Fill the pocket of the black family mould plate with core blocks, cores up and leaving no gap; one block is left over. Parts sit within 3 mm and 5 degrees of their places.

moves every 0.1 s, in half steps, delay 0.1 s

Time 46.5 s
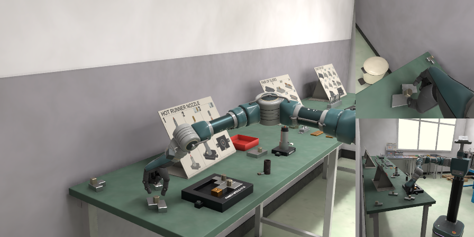C514 R481640555500600501405500532020t515522624i515571625m506543574r490540566l479539560e581573579

R502522497t500505500i500495500
R501514498t500505500i500494500
R502508497t500504500i500494500
R502502497t500504500i500494500
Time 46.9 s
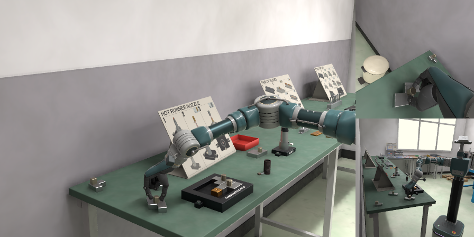C514 R481645555500600501405500532011t515528624i515565626m506543574r490540566l479539560e580575578

Rt500504500i500494500
Rt500502500i500498500
Rt501511497i502487496m500500499r500500499l500501499
Rt503524491i505476489m500500497r500500497l501500497
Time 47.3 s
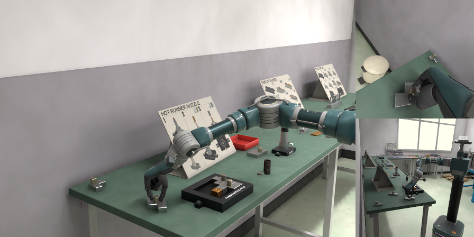C514 R481645555500600501405500532008t515530625i515562626m506543574r490540566l479539560e580575578

Rt504533485i507468483
Rm500500497r500500497l501501497
Ri500468483m500500497r500500497l501500497
Rt506532486m500500497
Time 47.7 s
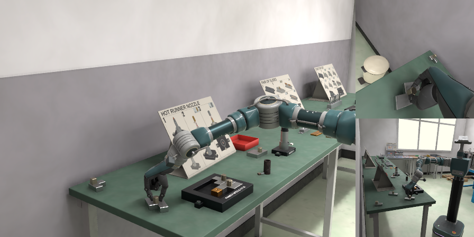C514 R481645555500600501405500532004t514532624i517560625m506543571r490540563l479539557e580576578

Ri506469484m500500497r500500497l500500498
hold
Rt508533485m500500497r500501497l500500498
R503494499500500500500
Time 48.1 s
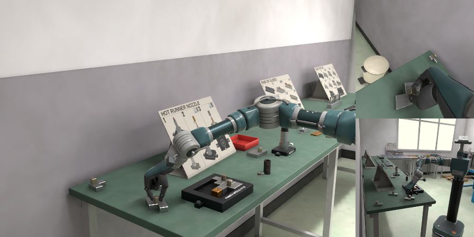C514 R481645555500600501405500531005t513532624i516559625m506543568r490540560l479540554e580576578

R502490497m500500497r500501498l500501498
R502478497
R502460497m500501498r499501499
R502440497
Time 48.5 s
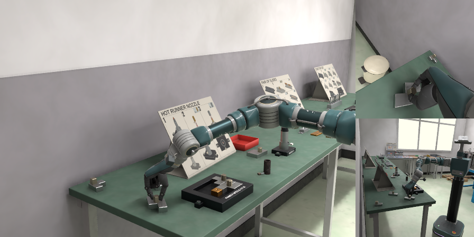C514 R481644555500600500405500531005t515532624i516559625m506544565r490541557l479540552e580575578

R504418498t505533485m500501498r499501499l500501499e504464500
R509410501500508500500e507456500
R520412510500520500500
R536434518500530500500r500501499
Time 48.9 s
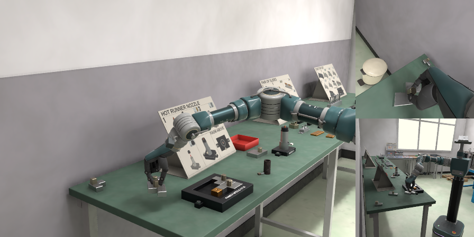C514 R482628556500600500406500535006t516531624i516559625m506545563r490542556l478541551e582568579

R551456527500536500500
R564476533500538500500
R569488536500538500500
R569494536500536500500
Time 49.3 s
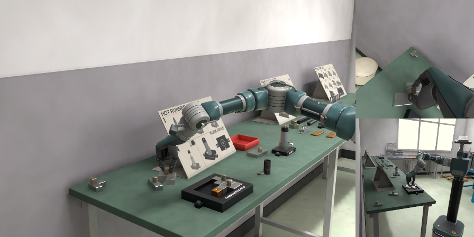C514 R492621562499600500418499557006t516531624i516559625m506545562r490543556l478541551e588562584

R571496534499536497500
R571496534499536497500
R569496536501536498500
R569496536501536498500
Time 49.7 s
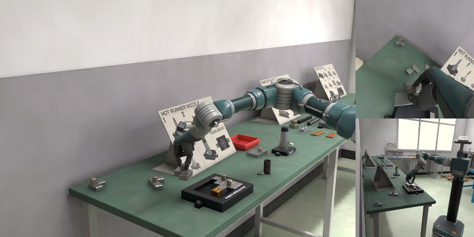C514 R506621570500600500435500576006t516531624i516559625m506545562r490543556l478541551e596562590

R569496536500538500500
R571496534500538500500
R569498536501536498500e535498519
R563502532499534497500
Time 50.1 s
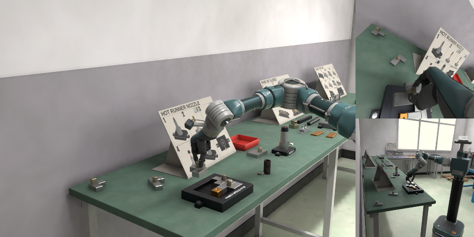C514 R520621578500600500457500590006t516531624i516559625m506545562r490543556l478541551e603562595

R554510526499530497500
R538518519500522500500
R521526508
R507524500
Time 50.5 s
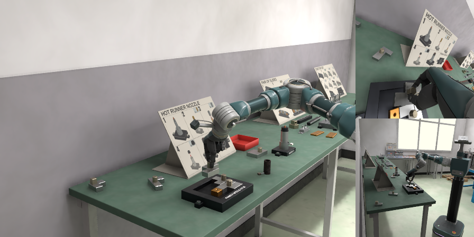C514 R530625583500600500475500597006t516531624i516559625m506545562r490543556l478541551e609563598

R502516497501500498500
hold
hold
R502494497
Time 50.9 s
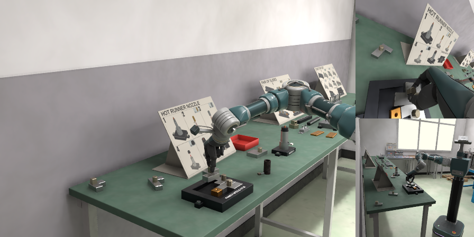C514 R530628583501600500475500597006t516531624i516559625m506545562r490543556l478541551e608565599

hold
Rt503533485i506469485
hold
R501494498499498502500
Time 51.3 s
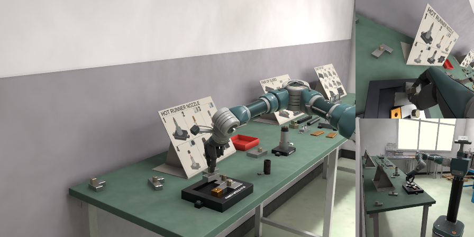C514 R530628583501600500475500597006t516532624i516560625m506545562r490543556l478541551e608565599

R501494498497492501500
R502496501497484501500
R502500501497478501500
R502506501496478502500
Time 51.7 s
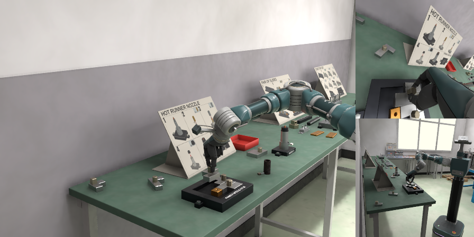C514 R530628583501600499470502595005t515532624i516560626m506545562r490543556l478541551e610565599

R501514498497486501500
R502520497
R502516497
R502508497
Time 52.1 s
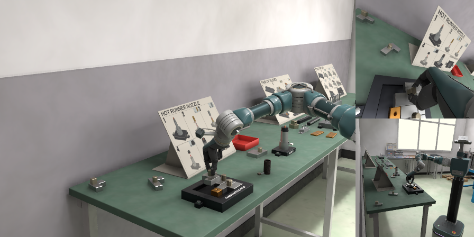C514 R530633584501600497460503592005t515532624i516560626m506545562r490543556l478541551e613567601

hold
hold
hold
R501496498499504502500
R502496501498510503500
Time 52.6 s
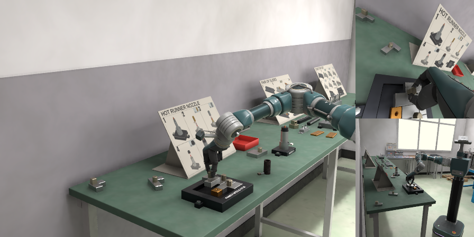C514 R530634583501600497460503592005t515532624i516560626m506545562r490543556l478541551e612568601

hold
R503496499499504502500
R502496497500502500500
hold
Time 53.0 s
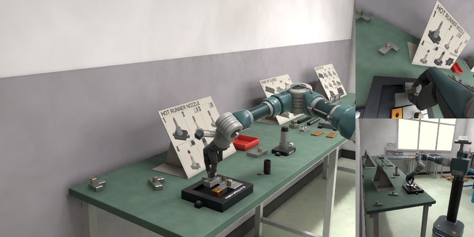C514 R530634584499600496465504593005t515532624i516560626m506545562r490543556l478541551e612568601

hold
hold
hold
R502496497500498500500
R502498497
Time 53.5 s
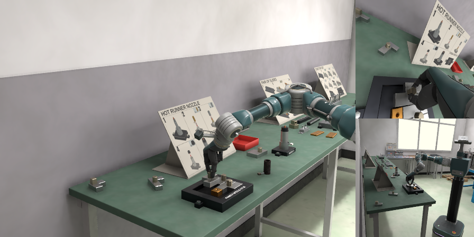C514 R530634584499600496465504594005t515532624i516560626m506545562r490543556l478541551e612568601

R502502497502498501500
R502504497
R504506498
R504506498
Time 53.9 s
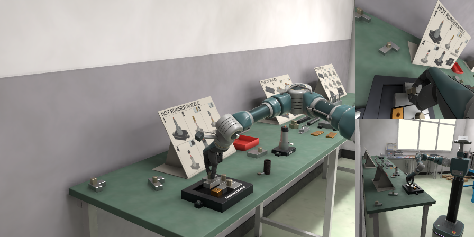C514 R530635584499600496464503593005t515532624i516560626m506545562r490543556l478541551e612568601

R506506499
R504506498
R504506498
R502506497
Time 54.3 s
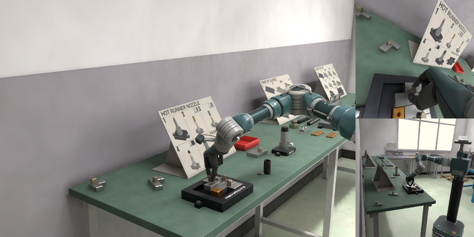C514 R530638584499600496464503593005t515532624i516560626m506545562r490543556l478541551e612569601

R502506497
R503508499
R503508499
hold
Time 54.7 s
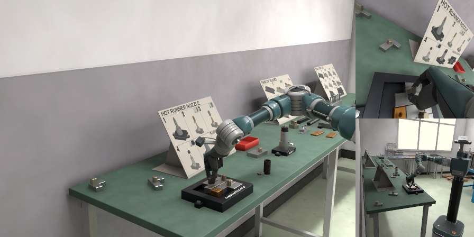C514 R530640583499600496464503593005t515532624i516560626m506545562r490543556l478541551e611570601

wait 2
R501502498t504525490i505475489
Rt501509498i501491498
R501500498t500499500i500501500
Rt500499500i500501500
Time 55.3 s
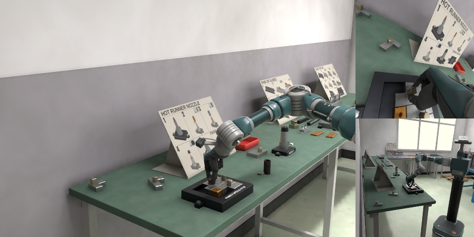C514 R530640584499600497464503593006t515531624i515560626m506545562r490543556l478541551e611570601

Rt500499500i500502500
R504498498t501499500i500502500
R504486498t501496500i500506500m500500502r500499501l500499501
R502470497t501491500i500509500r500497503l501498503
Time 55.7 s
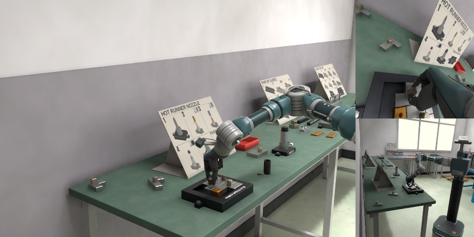C514 R530641584499600496464503593010t515529624i515562626m506545562r490543556l478541551e611570601

R502450497t500494500m500500505r500498506l501498505e512480503
R502438497m500500506
R503442499m500500506r500500503
R501458498m500500506r500500502l500500502
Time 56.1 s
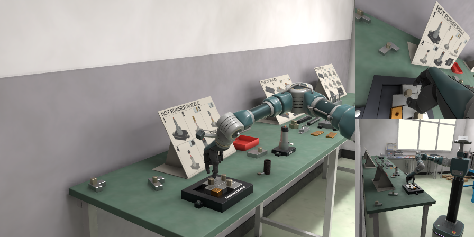C514 R530632583499600496464503593021t515522624i515571626m506544567r490540561l479539555e613567601

R501478498m500499504r500500502
Rt500501500m500499503r500500502l500500502
Rr500500502
Rm500500501r500500502l501500502
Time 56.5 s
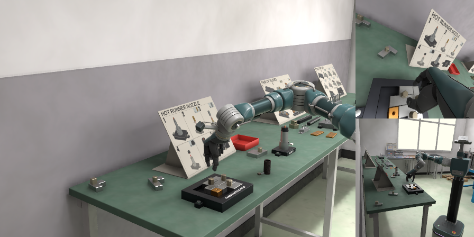C514 R530627584499600496464503593020t515522624i515572626m507543574r490540564l478539558e613566601

Rr500500502
B505500500
B512499501
B523498501
B532496501
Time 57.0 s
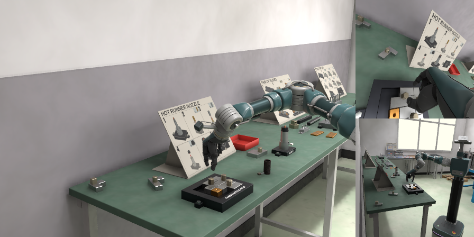C514 R528626584499600496464503593020t515523624i515572626m507544574r490540566l479539559e611566601

B540495501
B546495502
B551495502
B554495501
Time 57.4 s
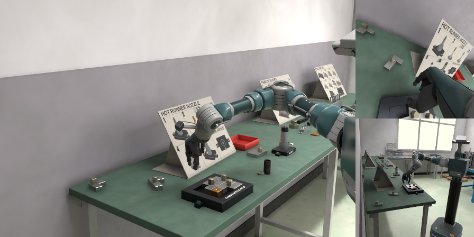C514 R510627587499600496464503593020t515523624i515572626m507544574r490540566l479539559e596566604

B556494501
B556494502
B555494502
B552495502
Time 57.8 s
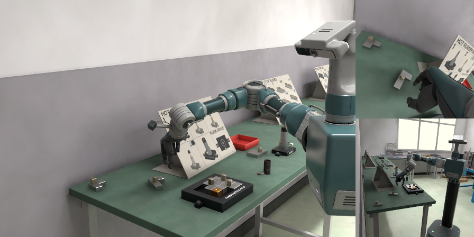C514 R487627590499600496463503593020t515523624i515572626m507544574r490540566l479539559e573566608

R504496498 B547495501
B541496501
B534496501
B526497501
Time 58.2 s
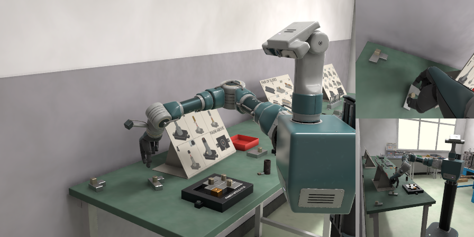C514 R468627593499600496463503593020t515523624i515572626m507544574r490540566l479539559e553566612

B517498501
hold
hold
hold
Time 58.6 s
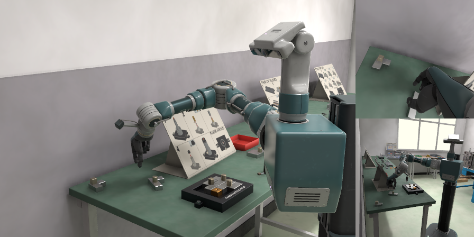C514 R462627594499600496463503593020t515523624i515572626m507544574r490540566l479539559e545566613

hold
hold
hold
hold
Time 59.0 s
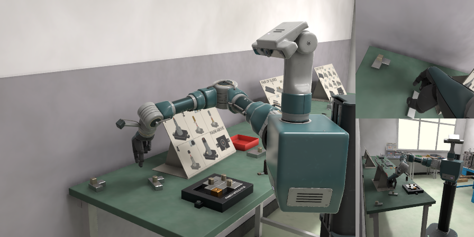C514 R463627594499600496463503593020t515523624i515572626m507544574r490540566l479539559e545566613

hold
hold
R487496499500496500500
R467494501500494500500
R440496503503488499500
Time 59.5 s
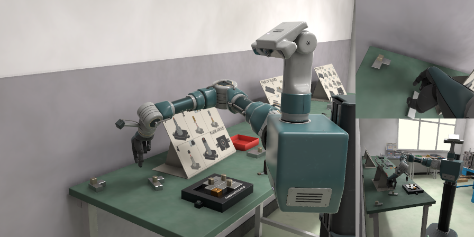C514 R462627594499600496463503593020t515523624i515572626m507544574r490540566l479539559e545566613

R420498504503482499500
R400498506503478499500
R390496507503476502500
R385496507503474502500
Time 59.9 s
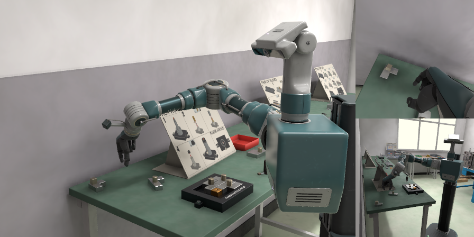C514 R446626596501600497452503588020t515523624i515572626m507544574r490540566l479539559e535565607

R388500506503474502500
R407516506503478502500
R431532505503484502500
R466540502
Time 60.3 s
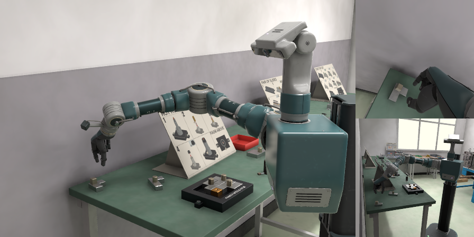C514 R425627597501600499439501579020t515523624i515572626m507544574r490540566l479539559e521567597

R489536498501496503500e486516489
R501526498
R504514498
hold
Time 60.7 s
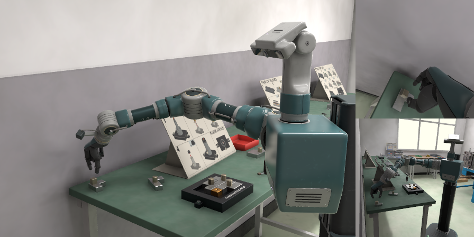C514 R419635598500600500434500575020t515523624i515572626m507544574r490540566l479539559e517570594

hold
hold
R502510497
R502520497
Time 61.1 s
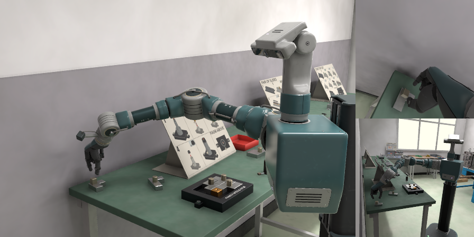C514 R419636598500600500434500575020t515523624i515572626m507544574r490540566l479539559e517571594

R502528497
R501528498t500503500i500495500
R501528498t500505500i500493500
R503522499i500493499
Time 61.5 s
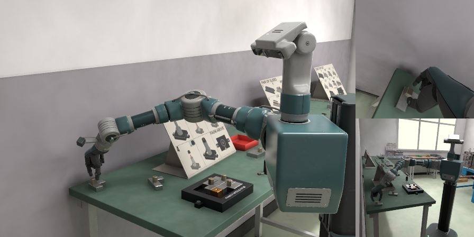C514 R419642598500600500434500575018t515524624i516569626m507544574r490540566l479539559e516573594

R502514497t500505500i500493499
R504508498t499504500i500494500
Rt499504500
Rt500504500i500501500
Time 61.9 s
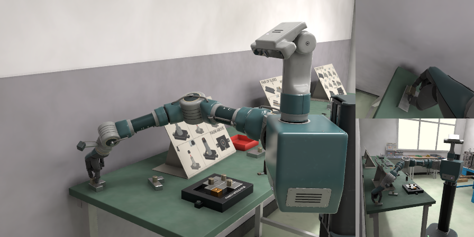C514 R418645598500600500434500575009t515529624i515562626m507544574r490540566l479539559e516575594

Rt500505499i501493498
Rt501517494i503480492m500500498r500500498l500500498
Rt503528488i506469486m500500497r500500497
Rt504532485i507466483m500500497l501500497
Rt504531486m500500497r500500497
Rm500500497r500500497l501501497
Rm500500497
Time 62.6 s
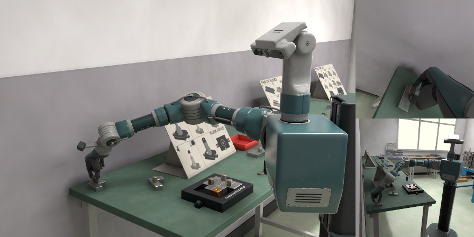C514 R419645598500600500434500575005t515532624i516560625m507544571r490540563l479539556e516575594

Rm500500497r500500497l500500498
R502496497m500500497l500500498
R502492497m500500497r500501497l500500498
R502484497
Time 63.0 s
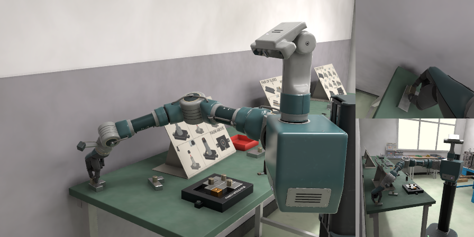C514 R419645598500600500434500575005t515532624i516560625m507544567r490540559l479540553e516575594

R502468497m500500497l500501498
R504450498
R504428498i506468484m500501498r500501499
R506412494
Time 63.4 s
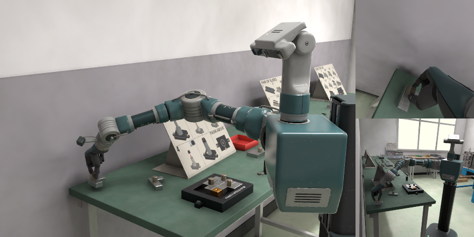C514 R419639598500600500434500575005t515532624i516560625m507544564r490541557l478541551e517573594

R522408480
R544418464r499501499l500501500
R559446450
R564474446
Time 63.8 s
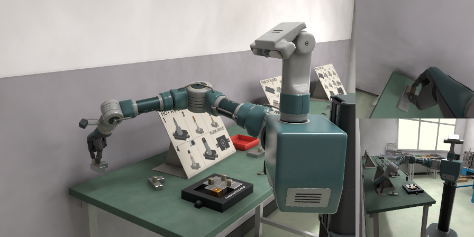C514 R424622593499600500434499575006t515532624i516560625m507545563r490542556l478541551e521565597

R554494454
R539498468e514488508
R520496482e503494502
Re500498500
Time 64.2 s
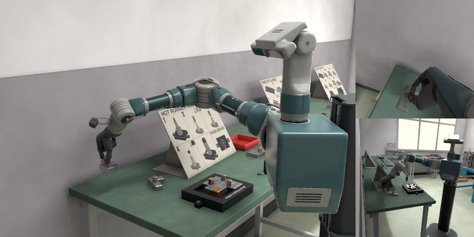C514 R434621585499600500434499575006t515532624i516560625m507545563r490542556l478542551e527562601

hold
hold
B499500500
B492497500
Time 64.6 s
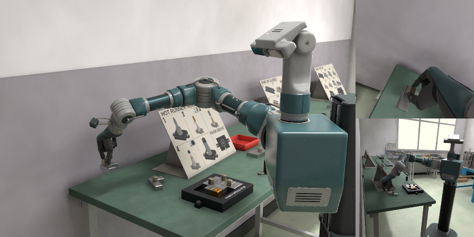C514 R434621585500600500434500575006t515532624i516560625m507545563r490542556l478542551e527562601

B480491500
B465483501
R511492502 B453478500
B446475500
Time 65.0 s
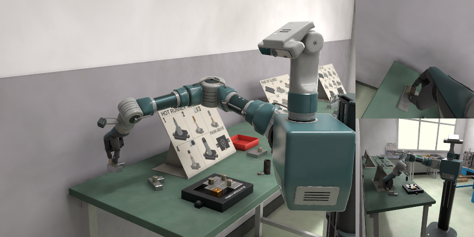C514 R443621588500600500434500575006t515532624i516560625m507545563r490542556l478542551e534562604

B445475500
B449476501
B458481501
B471486501
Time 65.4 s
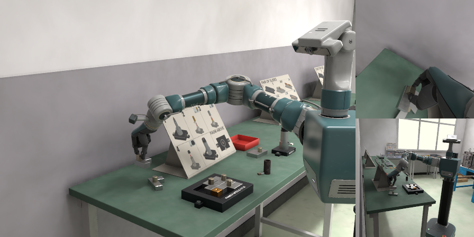C514 R467621597499600500434500575006t515532624i516560625m507545563r490542556l478542551e557562612

B486493500
hold
hold
hold
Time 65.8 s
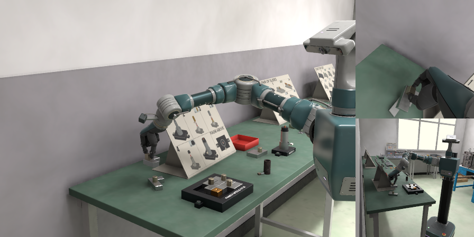C514 R472621599500600500434500575006t515532624i516560625m507545563r490542556l478542551e564562615

hold
hold
hold
hold
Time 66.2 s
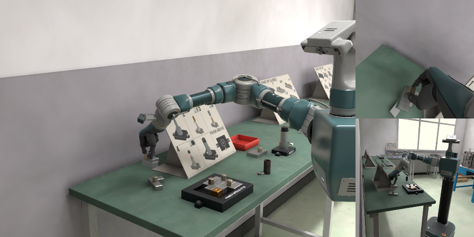C514 R472621599500600500434500575006t515532624i516560625m507545563r490542556l478542551e564562615

hold
R506496494
R514494492
R525494487500498500500
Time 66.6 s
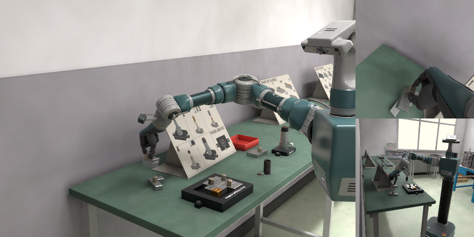C514 R472621599500600500434500575006t515532624i516560625m507545563r490542556l478542551e565562615

R536494480
R553496472500496500500t505532486
R568496462501494498500
R581498456501494498500
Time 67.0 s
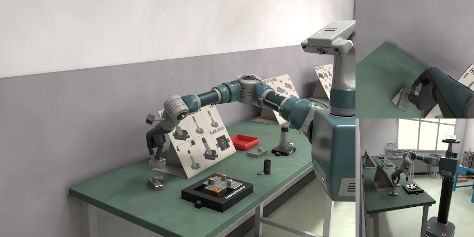C514 R480621594499600500432500574006t516532624i516560625m507545563r490542556l478542551e569561618

R587496450501494498500
R591496448499492497500
R591496448499492497500e535500519
R591498448499492497500e529496513
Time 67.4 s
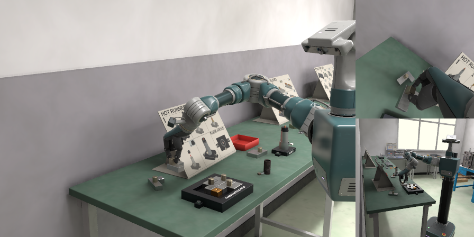C514 R498621585500600501429500570006t516532624i516560625m507545563r490542556l478542551e576562623

R588500449499494497500
R577506456499494497500
R562516465
R537526478501496498500
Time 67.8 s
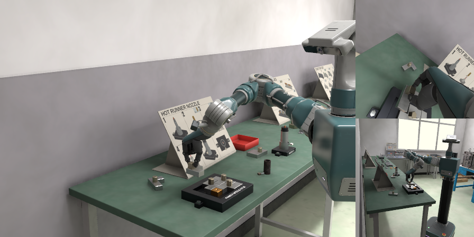C514 R514622576501600501426500567006t516532624i516560625m507545563r490542556l478542551e581562626

R516530489
R505522496
R502510497
hold
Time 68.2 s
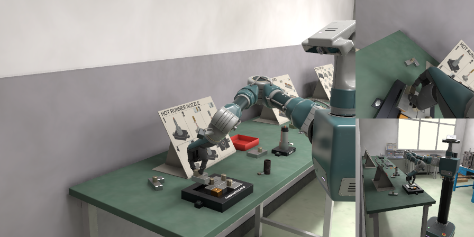C514 R518628574501600501425500566006t516532624i516560625m507545563r490542556l478542551e581564626

R501496498
hold
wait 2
R504500500500498500500
R506506501502494501500
